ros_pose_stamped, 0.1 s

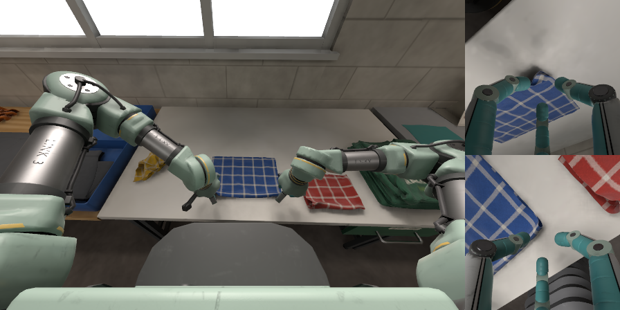R 386 -200 883, 16 0 -99, -95 -27 -15, 38, tips 0 -28 147, 23 14 146, -23 13 147. L 399 88 883, 31 0 -95, 8 100 3, 39, tips 0 27 146, 24 -14 147, -23 -14 146. Base. Head 0 49. Camera 104 -1 1427, 66 0 -75, 0 -100 0
right_pose: {position: {x: 0.3864, y: -0.1998, z: 0.8828}, orientation: {x: -0.794, y: 0.603, z: -0.065, w: 0.048}}
right_gripper: {position: 0.0384}
right_thumb: {thumb_x: 0.0000, thumb_y: -0.0276, thumb_z: 0.1467}
right_index: {index_x: 0.0234, index_y: 0.0138, index_z: 0.1463}
right_middle: {middle_x: -0.0234, middle_y: 0.0132, middle_z: 0.1468}
left_pose: {position: {x: 0.3993, y: 0.0877, z: 0.8834}, orientation: {x: 0.041, y: 0.987, z: 0.007, w: 0.157}}
left_gripper: {position: 0.0386}
left_thumb: {thumb_x: 0.0000, thumb_y: 0.0273, thumb_z: 0.1465}
left_index: {index_x: 0.0239, index_y: -0.0135, index_z: 0.1471}
left_middle: {middle_x: -0.0233, middle_y: -0.0138, middle_z: 0.1462}
base: {forward: 0.0000, left: 0.0000, turn_left: 0.000}
head: {pan: 0.000, tilt: 0.849}

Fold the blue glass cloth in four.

right_pose: {position: {x: 0.3904, y: -0.1982, z: 0.9006}, orientation: {x: -0.787, y: 0.613, z: -0.055, w: 0.044}}
right_thumb: {thumb_x: 0.0000, thumb_y: -0.0279, thumb_z: 0.1468}
right_index: {index_x: 0.0240, index_y: 0.0140, index_z: 0.1465}
left_pose: {position: {x: 0.4055, y: 0.0881, z: 0.9009}, orientation: {x: 0.041, y: 0.987, z: 0.007, w: 0.156}}
left_gripper: {position: 0.0384}
left_thumb: {thumb_x: 0.0000, thumb_y: 0.0278, thumb_z: 0.1466}
left_index: {index_x: 0.0238, index_y: -0.0134, index_z: 0.1471}
left_middle: {middle_x: -0.0238, middle_y: -0.0139, middle_z: 0.1462}
base: {forward: 0.0000, left: -0.0001, turn_left: 0.000}
